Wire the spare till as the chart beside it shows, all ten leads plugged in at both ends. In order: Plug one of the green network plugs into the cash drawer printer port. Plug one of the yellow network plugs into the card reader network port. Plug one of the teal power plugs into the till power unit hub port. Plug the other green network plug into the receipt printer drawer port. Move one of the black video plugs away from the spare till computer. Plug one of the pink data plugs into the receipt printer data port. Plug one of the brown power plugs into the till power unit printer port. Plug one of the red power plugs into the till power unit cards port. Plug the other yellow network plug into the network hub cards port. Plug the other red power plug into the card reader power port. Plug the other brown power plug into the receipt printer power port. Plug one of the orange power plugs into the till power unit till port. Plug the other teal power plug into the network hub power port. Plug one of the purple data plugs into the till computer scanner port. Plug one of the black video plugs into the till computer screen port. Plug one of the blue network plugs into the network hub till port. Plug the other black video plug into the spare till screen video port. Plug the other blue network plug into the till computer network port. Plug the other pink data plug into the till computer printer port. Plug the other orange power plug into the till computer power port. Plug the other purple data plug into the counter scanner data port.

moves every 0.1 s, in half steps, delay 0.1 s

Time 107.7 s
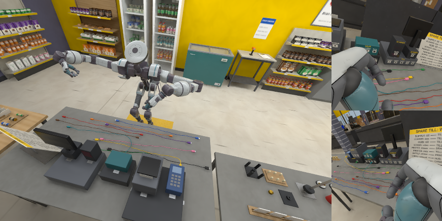C542 R293668548576565504505500400008t524538633i526578636m509555593e281677672 L465686463427566516520499598018t524470633i526417635m508446593e602677550

L390522461496488498500t500499499m500499500
L391524459498488499500t500496498i500502500m500500499
L393524460498488499500t501488496i502510496m500501497
L393524460498488499500t500499500i500499500m500501500
L392524461498488499500t500501501e411528402
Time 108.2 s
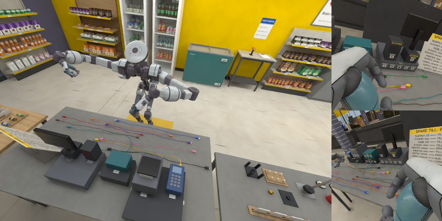C542 R293668548576565504505500400008t524538633i526578636m509555593e281676672 L438692454426567510512499599008t524464631i527424633m508446591e586684522

L390524461498488499500i499493503e407526406
L390522461498488499500e404524412
L393524460498488499500
L393522460499488497500
L393522460499488497500
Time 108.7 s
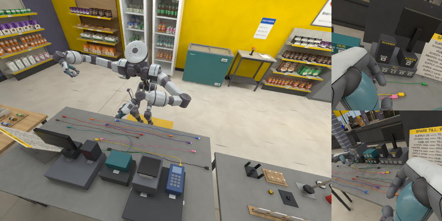C542 R293668548576565504505500400008t524538633i526578636m509555593e281677672 L411697444426567503503499600014t524467633i526417635m508446592e563691500

L390522461498488499500e388518437
L391524459498488499500e386518446
L391524459498488499500e386514452
L393524460498488499500e385516458
L392522461498488499500e382514464
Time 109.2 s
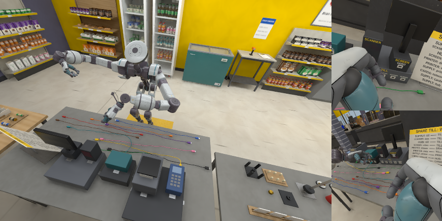C542 R293668548576565504505500400008t524538633i526578636m509555593e281676672 L383703434427568497495499600015t524467633i526417636m508446592e535696485

L392524461498488499500e382512470
L391524459498488499500e384506475
L393524460498488499500
L395528460498488499500
L404536460496490498500e391512494
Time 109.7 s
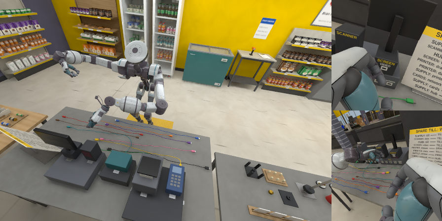C542 R293668548576565504505500400008t524538633i526578636m509555593e281676672 L354710423428569490485499599015t524467633i526417636m508446592e499699477

L415548459498492499500e405512500
L436560462498492499500e427520506
L454570466e447528509
L473580468e465536510
L481578469e473538512
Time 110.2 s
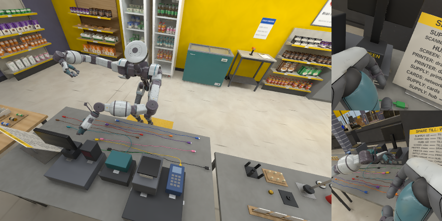C542 R293668548576565504505500400008t524538633i526578636m509555593e281676672 L339723415429570487481500598015t524467633i526417636m508446592e483703478

L485578471e477536511
L484574473e474536512
L487564476e478528510
L492550483e485520509
L498526490
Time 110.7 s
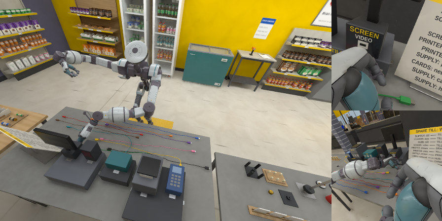C542 R293668548576565503504500400008t524538633i526578636m509555593e281677672 L334741408429570486481500598015t524467633i526417636m508446592e477711481

L500508496
hold
hold
hold
L479508497
L458516496
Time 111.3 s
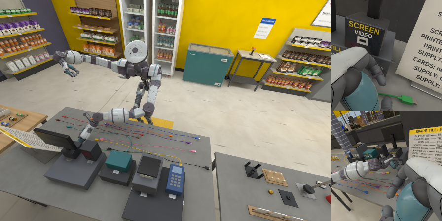C542 R293668548576564503505500400008t524538633i526578636m509555593e281676672 L334743407429569486481500598015t524467633i526417636m508446592e476712481

L439522494
L435524492e430498514
L443528494500500500500
L456530495
L472532494
